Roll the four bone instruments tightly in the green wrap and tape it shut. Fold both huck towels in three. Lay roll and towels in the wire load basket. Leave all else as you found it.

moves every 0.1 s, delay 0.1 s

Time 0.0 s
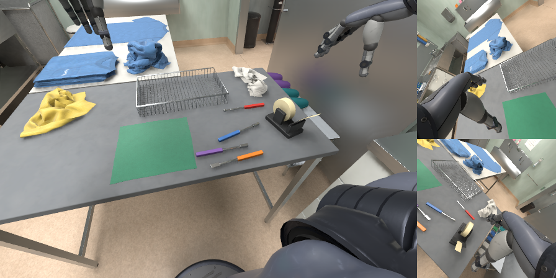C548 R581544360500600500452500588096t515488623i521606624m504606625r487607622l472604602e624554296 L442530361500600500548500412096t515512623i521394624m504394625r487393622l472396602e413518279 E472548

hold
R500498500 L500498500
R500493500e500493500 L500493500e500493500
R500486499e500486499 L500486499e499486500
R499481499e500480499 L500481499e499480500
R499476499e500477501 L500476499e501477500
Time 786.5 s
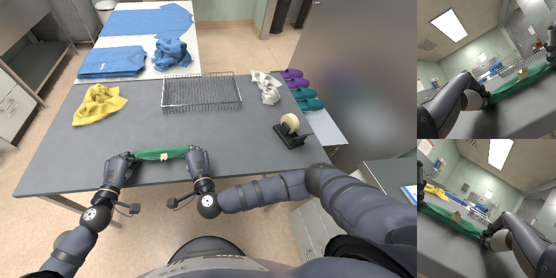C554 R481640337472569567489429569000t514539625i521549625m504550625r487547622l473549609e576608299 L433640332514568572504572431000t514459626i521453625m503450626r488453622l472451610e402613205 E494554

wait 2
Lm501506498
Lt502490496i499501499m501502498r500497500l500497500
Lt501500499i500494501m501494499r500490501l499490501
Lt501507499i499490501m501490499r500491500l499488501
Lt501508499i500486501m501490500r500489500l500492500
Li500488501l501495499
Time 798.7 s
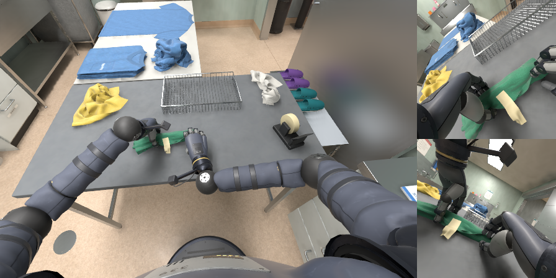C554 R479640354471568568489428568014t515532624i521561625m504561625r487562622l473564610e574604303 L447642358507600501510500401042t515485625i521427625m504429625r487431623l472432609e397606270 E494554

R502500490
R502499490
R502500490
R501500492499501500500
R501500495
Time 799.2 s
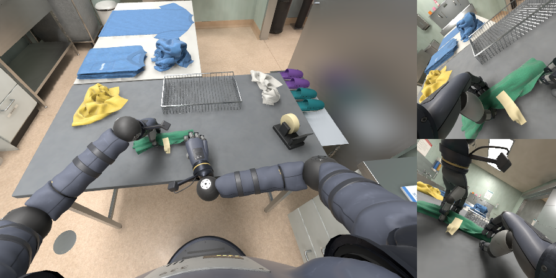C554 R480640349472568567489428569014t515532624i521561625m504561625r487562622l473564610e575605302 L447642358507600501510500401042t515484625i521427625m504429625r487431623l472432609e397606270 E494554

R500500498500500500500
hold
R500500500
hold
R499498499499499500500
R498496497497498500500
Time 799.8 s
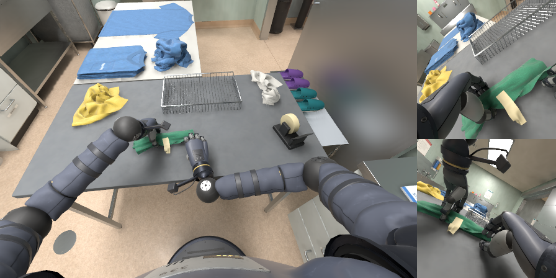C554 R480640348472568567489428569014t515532624i521561625m504561625r487562622l473564610e575605302 L447642358507600501510500401042t515484625i521427625m504429625r487431623l472432609e397606270 E494554

R497495496496497500500
R496494495495496500500
R496493494495496500500
R495494495495497500500
R492496497494496500500e499493507
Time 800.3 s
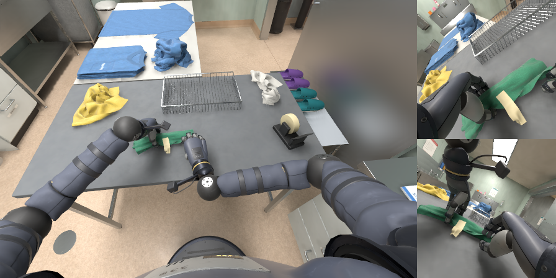C554 R478637346468574560485434574014t515532624i521561625m504561625r487562622l473564610e577603304 L447642358507600501510500401042t515484625i521427625m504429625r487431623l472432609e397606270 E494554

R489497499494496500500
R487498501495496499500
R486499502495496499500
R485498503494496500500
R485498503494496500500
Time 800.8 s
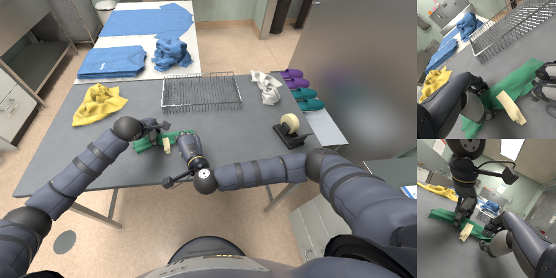C554 R471636345465580549479442579014t515532624i521561625m504561625r487562622l473564610e574600307 L447642358507600501510500401042t515484625i521427625m504429625r487431623l472432609e397606270 E494554

R486499502495496499500
R485500502495497499500e490493508
R485501501496497500500
R486504500497498500500
R488508500
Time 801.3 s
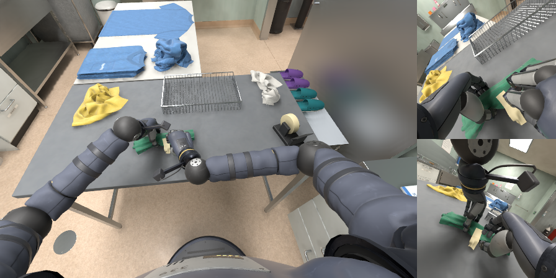C554 R463636346462584539473449582014t515532624i521561625m504561625r487562622l473564610e568598310 L447642358507600501510500401042t515484625i521427625m504429625r487431623l472432609e397606270 E494554

R491510500
R495510499
R499508499
hold
R500503500t500497501
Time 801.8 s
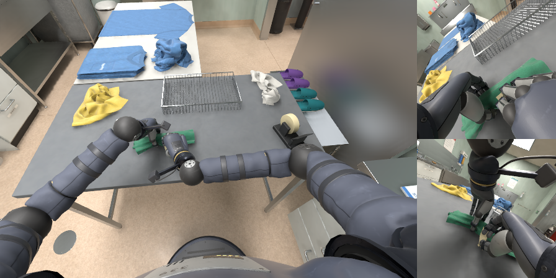C554 R460640346462584539473450582011t515536623i521561625m504561625r487562622l473564610e565600309 L447642359507600501510500401042t515484625i521427625m504429625r487431623l472432609e397606270 E494554

hold
Rt500495502
hold
Rt500494502
R500503501
Rt500493502
Rt500493502
